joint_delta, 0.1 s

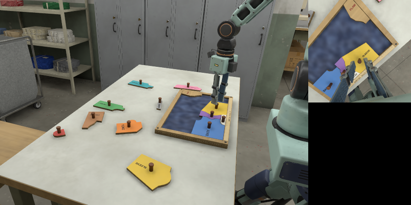R joints 95 19 60 133 -26 41 14, 284 -220 920, 0 0 -100, -49 -87 0, 32. Torso joints 337. Base. Camera 249 699 1335, 29 -84 -45, -94 -34 2

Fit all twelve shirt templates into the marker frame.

R505514509458500538494500 B500500500
